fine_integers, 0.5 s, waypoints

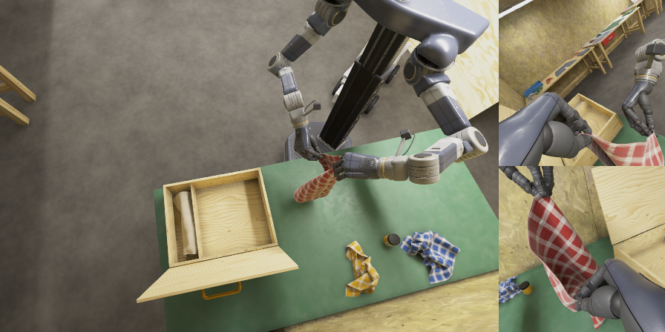R 491 148 1096, -28 74 -61, 93 37 2, 0, tips 11 42 125, 18 50 125, 3 49 126, -13 47 122, -28 49 109. L 562 243 1262, 6 -28 -96, -54 80 -27, 0, tips 14 -40 125, 21 -50 126, 4 -47 125, -12 -47 121, -28 -49 110. Base. Camera 999 285 2060, -27 -28 -92, -73 69 0
49096,14813,109635,-12934,-19217,-6603,0,1093,4181,12543,1773,4955,12502,310,4933,12587,-1262,4660,12203,-2775,4897,10942,56165,24298,126198,8726,-29561,4484,0,1436,-3973,12469,2142,-5039,12564,403,-4738,12518,-1245,-4673,12139,-2804,-4910,10961,0,0,0

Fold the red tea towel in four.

51954,9193,113111,-15666,-20493,-6200,0,1787,6974,11447,1967,3590,11983,449,4189,12210,-1262,4654,12203,-2774,4893,10942,60871,23173,125098,12223,-28568,3885,0,1792,-6342,11447,1960,-3674,11974,471,-4110,12172,-1243,-4720,12110,-2796,-4908,10961,5,0,-2
